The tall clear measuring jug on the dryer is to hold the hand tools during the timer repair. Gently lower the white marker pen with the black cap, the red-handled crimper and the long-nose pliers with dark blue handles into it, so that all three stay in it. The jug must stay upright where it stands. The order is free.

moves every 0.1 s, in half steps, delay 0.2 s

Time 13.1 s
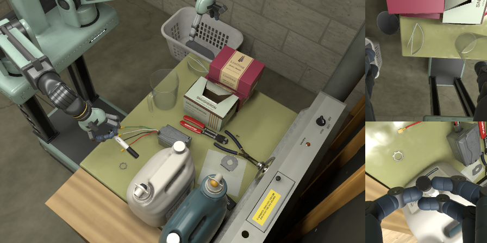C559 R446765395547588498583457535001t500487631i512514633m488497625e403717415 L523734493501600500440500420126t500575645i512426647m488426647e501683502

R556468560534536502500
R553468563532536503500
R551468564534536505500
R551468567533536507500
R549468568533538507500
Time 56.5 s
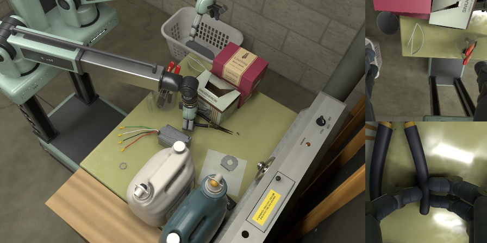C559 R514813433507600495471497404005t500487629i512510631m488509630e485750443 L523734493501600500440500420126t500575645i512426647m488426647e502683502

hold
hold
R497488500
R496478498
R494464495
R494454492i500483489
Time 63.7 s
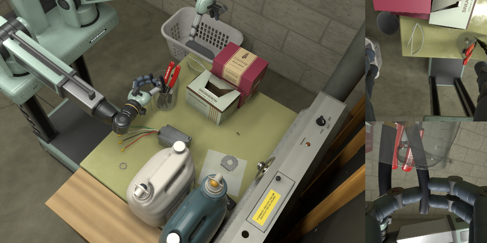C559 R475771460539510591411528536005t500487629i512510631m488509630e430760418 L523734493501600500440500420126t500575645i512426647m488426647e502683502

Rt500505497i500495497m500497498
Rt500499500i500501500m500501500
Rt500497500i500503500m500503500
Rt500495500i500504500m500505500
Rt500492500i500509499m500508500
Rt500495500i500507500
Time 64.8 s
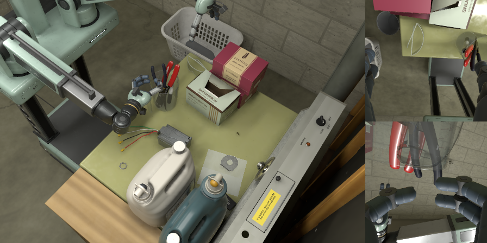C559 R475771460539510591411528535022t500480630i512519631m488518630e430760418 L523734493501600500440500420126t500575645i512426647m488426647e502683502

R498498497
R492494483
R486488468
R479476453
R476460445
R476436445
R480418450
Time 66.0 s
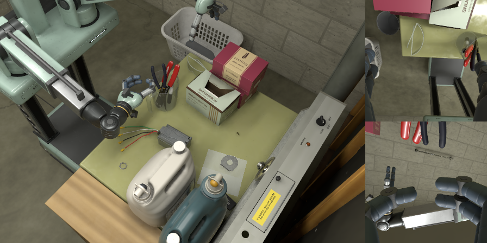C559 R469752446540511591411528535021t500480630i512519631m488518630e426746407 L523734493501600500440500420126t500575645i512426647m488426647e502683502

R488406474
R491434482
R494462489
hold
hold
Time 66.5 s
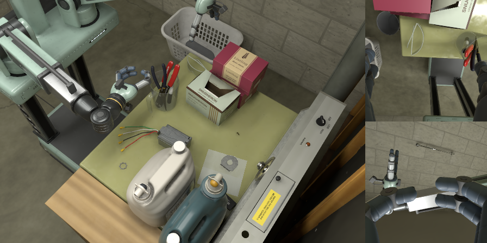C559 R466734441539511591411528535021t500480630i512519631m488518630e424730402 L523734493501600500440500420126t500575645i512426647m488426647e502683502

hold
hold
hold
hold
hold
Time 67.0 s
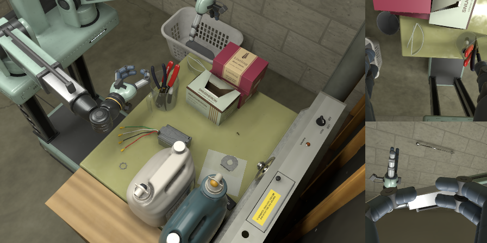C559 R466733440539510591411528535021t500480630i512519631m488518630e424729402 L523734493501600500440500420126t500575645i512426647m488426647e502683502

hold
hold
hold
hold
hold
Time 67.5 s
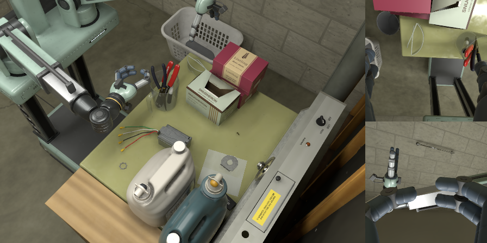C559 R466733440539510591411528535021t500480630i512519631m488518630e424729402 L523734493501600500440500420126t500575645i512426647m488426647e502683502

done
